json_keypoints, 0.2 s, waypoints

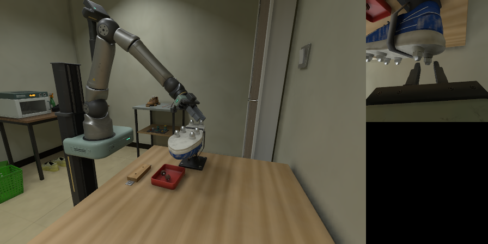R 609 -28 192, 71 -41 -57, 41 90 -13, 30. Base. Camera 742 -694 348, -29 92 -25, 95 30 1
{"arm": {"points": [523.1, 21.0, 260.6, 598.3, -51.0, 195.8, 619.0, -5.9, 189.1]}, "base": [0.0, 0.0, 0.000]}

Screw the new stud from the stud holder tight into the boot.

{"arm": {"points": [532.3, 16.6, 282.8, 602.3, -51.0, 208.2, 615.5, -4.5, 195.2]}, "base": [0.0, -0.2, 0.000]}
